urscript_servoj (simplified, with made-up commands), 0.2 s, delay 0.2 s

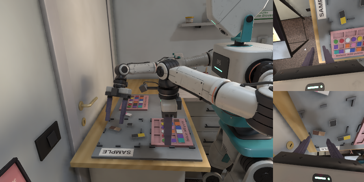R joints 81 -4 -67 34 81 -74 145, 650 62 72, 15 41 -90, -93 36 1, 73. L joints 96 62 -88 117 -84 95 56, 400 270 117, 0 0 -100, 0 -100 0, 37. Torso joints 383. Base. Camera 446 829 509, 10 -93 -34, -99 -9 -5
right: servoj([1.4178, -0.0715, -1.1742, 0.5922, 1.4064, -1.2943, 2.5297])
right: rq_move(110)
left: servoj([1.6819, 1.0757, -1.5335, 2.0358, -1.4615, 1.6666, 0.9694])
left: rq_move(181)
set_torso([0.383])
set_base([0.000, 0.000, 0.0000])

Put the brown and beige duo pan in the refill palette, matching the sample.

right: servoj([1.3953, -0.0801, -1.1789, 0.5793, 1.3875, -1.2582, 2.5269])
set_base([0.000, 0.000, -0.0001])
